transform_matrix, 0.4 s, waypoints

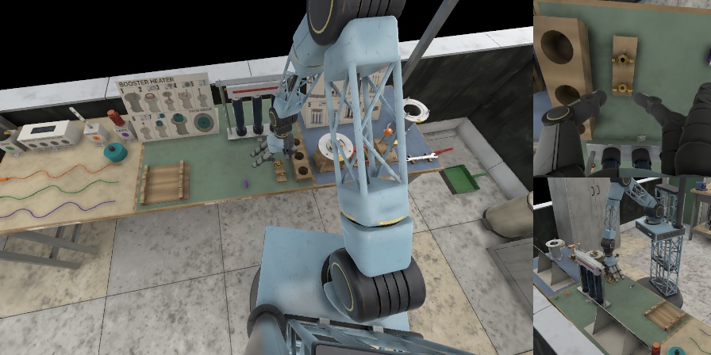R 579 223 819, -1 0 -100, -28 96 0, 44, tips 0 -38 176, 30 122 160, 0 29 177, -30 121 160. Camera 4 211 1688, 47 6 -88, 12 -99 0
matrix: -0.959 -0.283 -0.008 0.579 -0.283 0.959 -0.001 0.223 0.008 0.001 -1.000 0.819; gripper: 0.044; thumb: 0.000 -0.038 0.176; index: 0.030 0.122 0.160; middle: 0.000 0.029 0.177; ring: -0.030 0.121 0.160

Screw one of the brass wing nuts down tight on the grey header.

matrix: -0.959 -0.282 -0.007 0.578 -0.282 0.959 -0.001 0.224 0.007 0.001 -1.000 0.784; gripper: 0.051; thumb: 0.000 -0.039 0.176; index: 0.030 0.125 0.157; middle: 0.000 0.036 0.178; ring: -0.030 0.125 0.157
